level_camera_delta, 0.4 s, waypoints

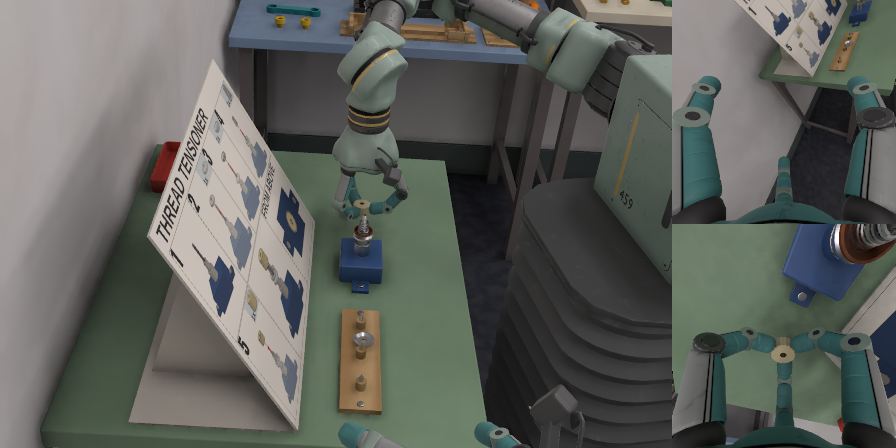R 76 710 1071, 0 100 0, -99 0 14, 20, tips 0 -19 131, 15 8 132, -15 10 131. L 94 535 424, -58 44 68, 75 -4 66, 142, tips 0 82 147, 71 -41 147, -71 -41 147. Base. Camera 742, 3 56 82, 100 -5 0

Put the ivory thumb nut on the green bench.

R500533501500506500485t500501499i498499499m502499499 L500500500500500500500 B500500500
